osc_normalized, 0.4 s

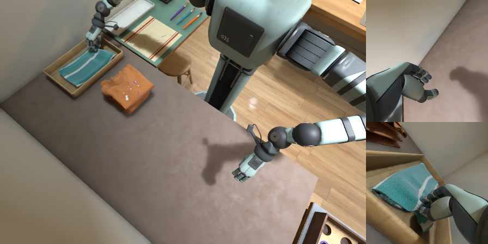R 340 -656 812, 21 2 -98, 98 4 21, 7, tips 13 31 103, 18 49 105, 3 52 104, -11 48 102. L 425 293 935, 9 0 -100, -100 3 -9, 27, tips 13 -20 104, 18 -59 105, 4 -60 105, -11 -60 103. Base. Camera 651 145 1616, -32 -18 -93, -63 78 7

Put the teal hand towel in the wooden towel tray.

[0.003, -0.010, 0.148, 0.000, 0.000, 0.000, 1.00, -0.001, 0.008, 0.001, 0.003, -0.006, -0.003, 0.000, -0.007, 0.000, 0.000, -0.007, 0.003, 0.001, -0.002, 0.000, 0.000, 0.000, 0.000, 0.31, 0.000, 0.000, 0.000, 0.000, 0.000, 0.000, 0.000, 0.000, 0.000, 0.000, 0.000, 0.000, 0.000, 0.000, 0.001]
